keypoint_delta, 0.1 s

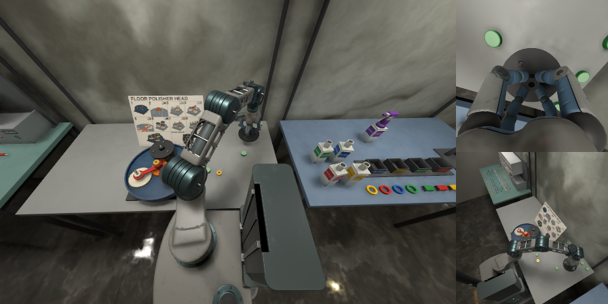R 129 659 680, 0 100 1, 35 -1 94, 24, tips 0 -22 157, 21 0 157, 0 22 157, -23 0 157. Base. Head -90 52. Camera 744, 0 79 62, 100 0 0

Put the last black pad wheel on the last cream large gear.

R450485479505499511496500483t500522487i466500477m500464476r536500476 B500500500 E501500
